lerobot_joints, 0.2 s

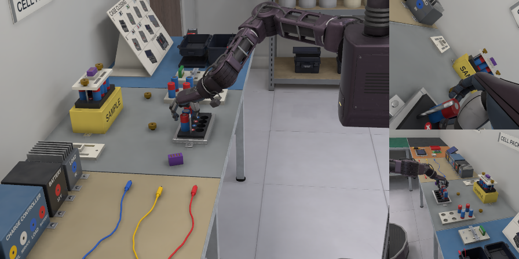R joints 95 39 -115 109 33 -69 86, 568 -146 845, 19 -21 -96, 98 3 19, 36, tips 12 15 104, 20 63 106, 5 63 105, -8 34 52, -18 34 47. Torso joints 578. Base. Camera 242 1275 1562, 18 -87 -46, -98 -18 -5
{"j1.pos": 95.3, "j2.pos": 39.2, "j3.pos": -115.5, "j4.pos": 108.8, "j5.pos": 33.0, "j6.pos": -69.3, "j7.pos": 85.6, "grip.pos": 44, "thumb_x.pos": 12.3, "thumb_y.pos": 15.0, "thumb_z.pos": 104.3, "index_x.pos": 19.7, "index_y.pos": 63.2, "index_z.pos": 105.6, "middle_x.pos": 5.1, "middle_y.pos": 63.1, "middle_z.pos": 105.0, "ring_x.pos": -8.2, "ring_y.pos": 33.5, "ring_z.pos": 51.5, "little_x.pos": -18.1, "little_y.pos": 33.7, "little_z.pos": 46.6, "t1.pos": 578.2, "forward.pos": 0.0, "left.pos": 0.0, "turn_left.pos": 0.0}

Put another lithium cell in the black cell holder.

{"j1.pos": 97.5, "j2.pos": 40.4, "j3.pos": -114.5, "j4.pos": 110.0, "j5.pos": 35.4, "j6.pos": -69.9, "j7.pos": 83.7, "grip.pos": 44, "thumb_x.pos": 12.6, "thumb_y.pos": 15.2, "thumb_z.pos": 104.3, "index_x.pos": 19.6, "index_y.pos": 64.0, "index_z.pos": 105.6, "middle_x.pos": 5.0, "middle_y.pos": 63.5, "middle_z.pos": 105.0, "ring_x.pos": -8.3, "ring_y.pos": 33.5, "ring_z.pos": 53.5, "little_x.pos": -17.7, "little_y.pos": 32.3, "little_z.pos": 48.9, "t1.pos": 578.2, "forward.pos": 0.0, "left.pos": 0.0, "turn_left.pos": 0.0}
